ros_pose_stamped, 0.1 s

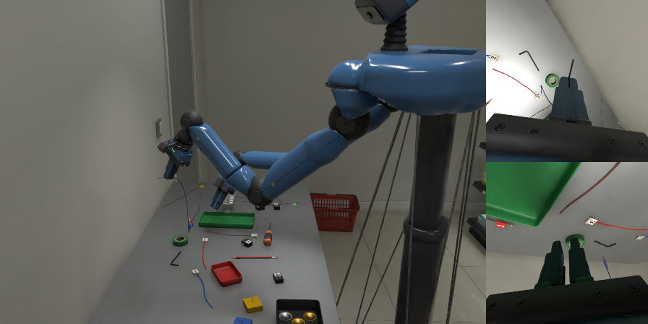R 700 38 112, 21 55 -81, -93 36 0, 13. L 677 322 344, 45 8 -89, 86 -29 41, 1. Base. Camera -310 1348 853, 52 -79 -32, -84 -55 -2
right_pose: {position: {x: 0.6999, y: 0.0376, z: 0.1119}, orientation: {x: -0.537, y: 0.785, z: 0.175, w: 0.256}}
right_gripper: {position: 0.0125}
left_pose: {position: {x: 0.6768, y: 0.3223, z: 0.3443}, orientation: {x: 0.774, y: 0.587, z: 0.212, w: 0.106}}
left_gripper: {position: 0.0005}
base: {forward: 0.0000, left: 0.0000, turn_left: 0.000}

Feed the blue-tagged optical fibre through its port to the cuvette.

right_pose: {position: {x: 0.6999, y: 0.0374, z: 0.1118}, orientation: {x: -0.536, y: 0.785, z: 0.175, w: 0.256}}
left_pose: {position: {x: 0.6667, y: 0.2710, z: 0.3445}, orientation: {x: 0.793, y: 0.549, z: 0.229, w: 0.130}}
left_gripper: {position: 0.0000}
